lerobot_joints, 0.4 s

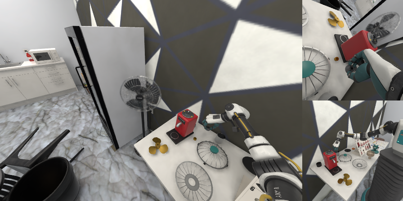R joints 22 56 70 83 -78 -74, 463 -552 144, 16 -12 -98, 59 80 0, 18, tips 15 28 124, 25 61 125, 6 61 125, -10 43 56, -22 42 50. Torso joints 404. Base. Camera 81 -28 726, 80 -20 -56, -24 -97 0
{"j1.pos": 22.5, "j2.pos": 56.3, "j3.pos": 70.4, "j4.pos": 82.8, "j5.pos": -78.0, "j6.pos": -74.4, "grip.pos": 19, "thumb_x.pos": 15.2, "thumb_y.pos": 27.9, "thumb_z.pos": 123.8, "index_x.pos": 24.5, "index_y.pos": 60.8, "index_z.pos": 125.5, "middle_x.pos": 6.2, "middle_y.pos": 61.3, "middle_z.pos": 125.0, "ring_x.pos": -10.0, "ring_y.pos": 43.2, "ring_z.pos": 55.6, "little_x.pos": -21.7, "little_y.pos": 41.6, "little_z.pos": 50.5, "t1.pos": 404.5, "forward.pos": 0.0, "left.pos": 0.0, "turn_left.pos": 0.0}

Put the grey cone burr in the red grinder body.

{"j1.pos": 29.1, "j2.pos": 57.7, "j3.pos": 80.3, "j4.pos": 80.7, "j5.pos": -85.4, "j6.pos": -59.9, "grip.pos": 3, "thumb_x.pos": 16.2, "thumb_y.pos": 40.7, "thumb_z.pos": 120.1, "index_x.pos": 22.9, "index_y.pos": 53.4, "index_z.pos": 123.2, "middle_x.pos": 6.0, "middle_y.pos": 54.4, "middle_z.pos": 122.1, "ring_x.pos": -10.4, "ring_y.pos": 42.6, "ring_z.pos": 55.8, "little_x.pos": -20.9, "little_y.pos": 40.8, "little_z.pos": 51.1, "t1.pos": 404.5, "forward.pos": 0.1, "left.pos": 0.0, "turn_left.pos": 0.0}
